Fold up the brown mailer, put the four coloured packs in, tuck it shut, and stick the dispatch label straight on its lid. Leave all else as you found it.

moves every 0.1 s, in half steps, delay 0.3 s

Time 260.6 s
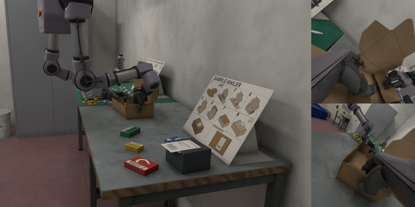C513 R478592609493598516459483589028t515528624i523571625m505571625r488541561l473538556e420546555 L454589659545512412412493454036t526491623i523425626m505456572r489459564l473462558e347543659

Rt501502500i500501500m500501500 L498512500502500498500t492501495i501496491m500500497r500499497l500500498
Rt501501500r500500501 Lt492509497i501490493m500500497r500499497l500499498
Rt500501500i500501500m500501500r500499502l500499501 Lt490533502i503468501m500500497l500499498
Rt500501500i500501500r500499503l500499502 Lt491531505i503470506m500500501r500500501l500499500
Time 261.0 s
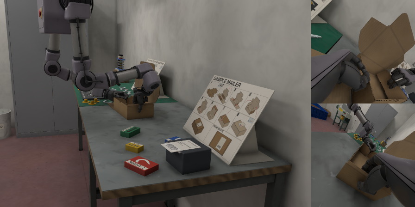C513 R478592609493599516459483589023t515530624i522568625m505568625r488542558l472540553e420546555 L456591660545518413411497454000t525458615i521449619m505456568r489459560l473462555e349544659

Rt500501500r500499503l500499503 Lt492519504i502481505m500500501
Rm500501500r500499503 Lt490510502i501489502m500499500r500499500l500499499
Rl500499502 Lt490511502i501489502l500500499
Rr500500502 Lt490513502i501488502m500500501r500499500
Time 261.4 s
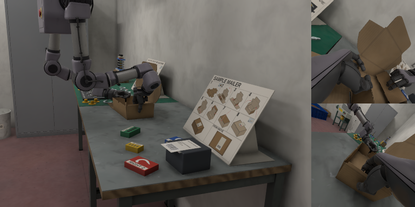C513 R478592610493598516459483589027t515528624i523570625m505569625r488542559l473539553e420546555 L456589660546518413412499453007t525470614i522438614m505456565r488458557l473461553e348543659

Rt500501499l500500502 Lt492513502r500501501l500501501
L490514496t492515504i501485505m500500502r500501502l500501502
Rt500501500r500500501l500500501 L490496496t493524509i502476510m500500504r500502504l500501504
Rt500506499i500499500m500498500 L490486496497502508500t491533509i502472509m500500506r500501505l500501505
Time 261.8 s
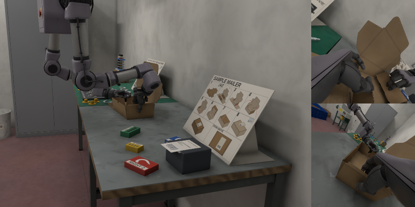C513 R478592610493598516459482589029t515527624i523571625m505571625r489541563l473538557e420546555 L456589660546518413412500453016t526475615i523432615m505456565r488458558l472461553e348543659

Rt501510498i500496499m500495499r500500498l500500498 L494484499495504507500t491531504i502476503m500500506r500501505l500501504
Rt501511498i500496500m500494499r500500497 L500484502495504507500t492520497m500500504r500500504
Rt502508498l500500498 L504486503494504509500t495513496l500500501
Rt502505499i500499500m500496499r500500497l500500498 L502490500494502511500t498505499i500499500r500500501
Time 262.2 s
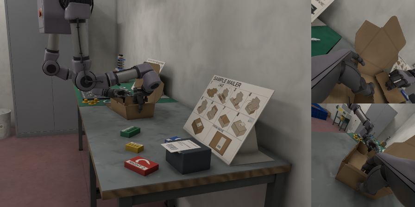C513 R478592609493598516459482589029t515527624i523571625m505572625r489541564l473538558e420546555 L456587660546519413412497453048t521495624i525408625m505456570r489460562l473462557e346543658

Rt502503499l500500498 L502490500494502509500t501499501
Rt501502500i501500500m500497500r500501499l500501498 L502490500495502507500
Rm500498499l500501500 L502492500497502508500
Rt501502499i500501500r500500502l500500501 L502494498497502508500
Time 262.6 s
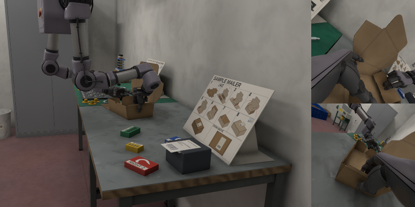C513 R478592609493598516458482589026t515529624i522569625m505571626r489541561l473538555e420546555 L456584660542518411411489455075t514516621i526396625m505456574r489460566l473463559e346543658

Rt501501499r500499503l500499502 L502496498497502506500
Rt501501500m500498500l500499502 L502496500497502506500
Rt501502500l500500502 L502494500497502506500
Rt501507499i500497500m500496499l500500501 L502494500497502506500
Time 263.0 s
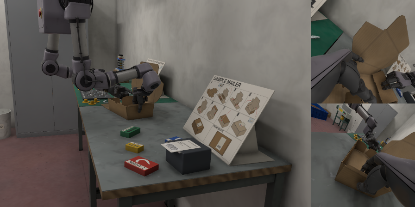C513 R478592609493598516458482589028t515528624i523570625m505571625r488542560l473539554e420546555 L456582660540518410411483457071t515513623i526397625m505456574r489460566l473462559e346543657

Rr500501498l500501498 L502494500497502508500
Rt501505499i500498500 L502496500497502506500
Rt501503500i500499500m500497500
Rt501502500m500498500
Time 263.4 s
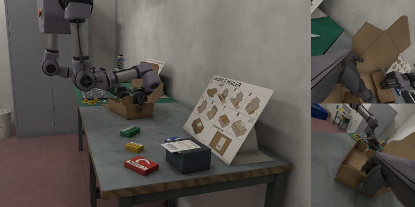C513 R478592609493598516458483589028t515528624i523570625m505572626r489541562l473538557e420546555 L456581660538517409412478459071t515513623i526397625m505456574r489460566l473462559e347543658

Ri500500499r500499501l500499501
Rt501501500r500499502l500499502
hold
Ri500500501m500499500r500500502l500500502
Rt500501500
hold
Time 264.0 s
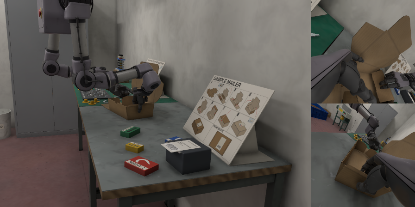C513 R478592609493598516458483589028t515527625i523570625m505571626r489541562l473538556e420546555 L456580660537517409412475460071t515513623i526397625m505456574r489460566l473462559e347543658

Rr500500501l500500501
hold
hold
hold
Rr500500501
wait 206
L507500505
L515500508
L519500509
L517500509
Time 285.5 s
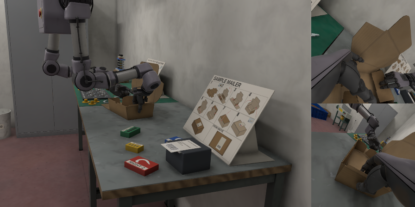C513 R478592609493598516459482589029t515527625i523571626m505572626r489541565l473538558e420546555 L456580660537517409412475460071t515513623i526397625m505456574r489460566l473462559e347543658

L517500509
L517500509i500497499
L517500509i500496498
L513500508
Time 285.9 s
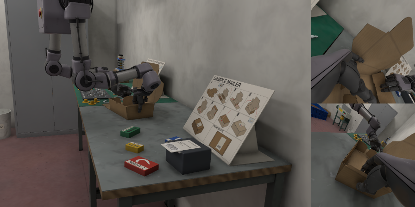C513 R478592609493598516459483589029t515527625i523571626m505572626r489541565l473538558e420546555 L460580662537517409412475460071t515513623i526398625m505456574r489460566l473462559e351544659

L494502499i500496498
L474506488i500494498
L463508480i500495498
L467504480i500498499
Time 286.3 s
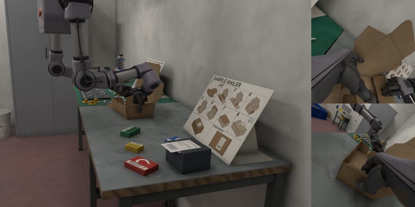C513 R478592609493598516459483589029t515527625i523571626m505572626r489541565l473538558e420546555 L463580663537517409412475460071t515513623i526398626m505456574r489460566l473462559e354544660

L480502489500502500500
hold
L500500500
hold
